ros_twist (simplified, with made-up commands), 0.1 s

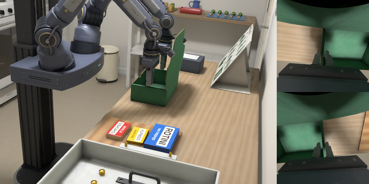R 485 -106 101, 0 0 -100, -1 -100 0, 16. L 486 131 102, -1 0 -100, -2 -100 0, 16. Base. Camera 824 -1417 644, -26 88 -40, 95 31 6

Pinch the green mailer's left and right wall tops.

right_twist: {linear: {x: -0.001, y: 0.002, z: -0.004}, angular: {x: 0.00, y: 0.00, z: 0.00}}
right_gripper: {position: 0.000}
left_twist: {linear: {x: -0.002, y: 0.003, z: -0.002}, angular: {x: 0.00, y: 0.00, z: 0.00}}
left_gripper: {position: 0.000}
cmd_vel: {linear: {x: 0.000, y: 0.000}, angular: {z: 0.00}}
